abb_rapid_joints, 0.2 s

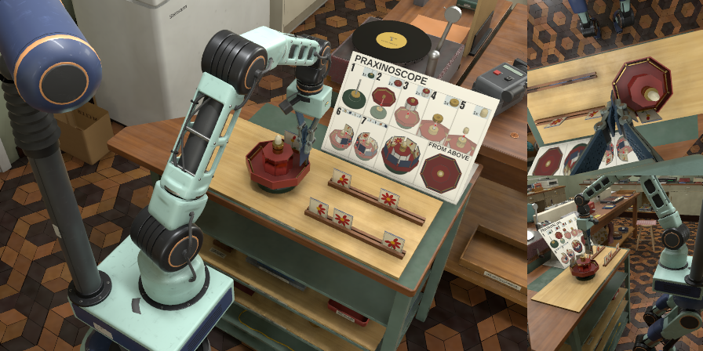R joints 14 27 14 95 -8 59 1, 537 -33 975, 0 0 -100, -3 100 0, 2. Torso joints 328. Base. Camera -506 -549 1996, 61 38 -70, 53 -85 0
MoveAbsJ [14.4,27.5,14.3,94.7,-7.8,59.1,0.7], vmax, fine, tool0;
g_MoveTo 1.6;
Set_torso [327.7];
Set_base [0.0,0.0,0.0];

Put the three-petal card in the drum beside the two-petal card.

MoveAbsJ [13.4,28.9,13.6,96.7,-8.0,55.5,3.3], vmax, fine, tool0;
g_MoveTo 0.0;
Set_base [-0.1,0.1,0.0];
